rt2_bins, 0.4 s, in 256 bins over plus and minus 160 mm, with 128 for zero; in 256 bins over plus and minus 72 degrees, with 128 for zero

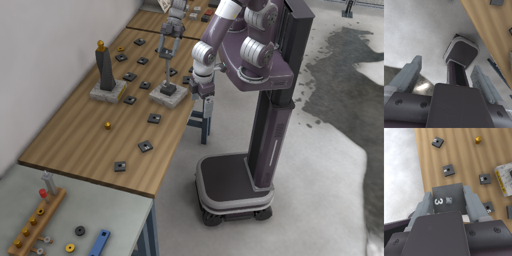R 386 -84 268, 32 59 -74, 88 -47 1, 58. L 301 358 323, 1 0 -100, 29 -96 0, 94. Base. Camera 496 1362 1224, -11 -70 -71, -99 14 2

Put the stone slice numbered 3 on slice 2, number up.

0 128 128 53 128 128 128 123 128 128 128 128 128 128 0 128 128 128
